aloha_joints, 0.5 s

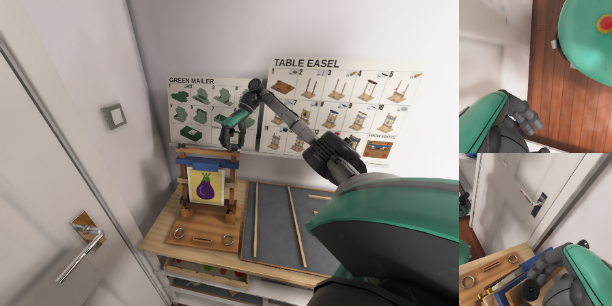R joints 69 54 -39 63 103 -107 -62, 485 -371 1163, -16 5 -99, 23 97 2, 30, tips 15 25 124, 24 69 125, 7 70 125, -10 40 66, -21 39 60. L joints -12 9 5 33 -2 -25 -4, 4 360 482, -68 16 -72, -73 -9 67, 25, tips 15 -27 124, 21 -67 126, 4 -66 125, -12 -68 122, -27 -70 109. Torso joints 370. Base. Head -36 31. Camera 83 -53 1450, 68 -50 -53, -59 -81 1
[-0.215, 0.164, 0.095, 0.578, -0.027, -0.443, -0.073, 0.26, 0.015, -0.027, 0.124, 0.021, -0.067, 0.126, 0.004, -0.066, 0.125, -0.012, -0.068, 0.122, -0.027, -0.070, 0.109, 1.200, 0.948, -0.682, 1.104, 1.806, -1.871, -1.083, 0.31, 0.015, 0.025, 0.124, 0.024, 0.069, 0.125, 0.007, 0.070, 0.125, -0.010, 0.040, 0.066, -0.021, 0.039, 0.060, 0.370, 0.000, 0.000, 0.000, -0.627, 0.542]

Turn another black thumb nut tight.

[-0.215, 0.164, 0.095, 0.579, -0.027, -0.443, -0.072, 0.26, 0.015, -0.026, 0.124, 0.021, -0.067, 0.125, 0.004, -0.066, 0.125, -0.012, -0.068, 0.122, -0.027, -0.070, 0.109, 1.200, 0.948, -0.683, 1.105, 1.804, -1.870, -1.080, 0.08, 0.016, 0.044, 0.120, 0.023, 0.058, 0.123, 0.006, 0.059, 0.123, -0.010, 0.040, 0.063, -0.020, 0.039, 0.057, 0.370, 0.000, 0.000, 0.000, -0.625, 0.542]
